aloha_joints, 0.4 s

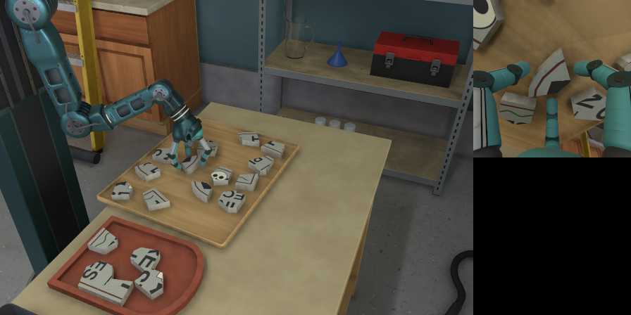R joints -32 1 113 -16 -77 -157, 399 165 35, 0 0 -100, -99 -12 0, 67, tips 0 -42 152, 36 21 152, -36 21 152. Torso joints 718. Base. Camera 1062 -829 899, -36 72 -59, 90 44 -2
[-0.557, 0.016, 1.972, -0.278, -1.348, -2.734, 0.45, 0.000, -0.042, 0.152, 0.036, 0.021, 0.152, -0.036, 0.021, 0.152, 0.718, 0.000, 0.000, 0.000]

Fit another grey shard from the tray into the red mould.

[-0.557, 0.014, 1.966, -0.280, -1.339, -2.731, 0.36, 0.000, -0.037, 0.152, 0.031, 0.018, 0.151, -0.030, 0.018, 0.151, 0.718, 0.000, 0.000, 0.000]
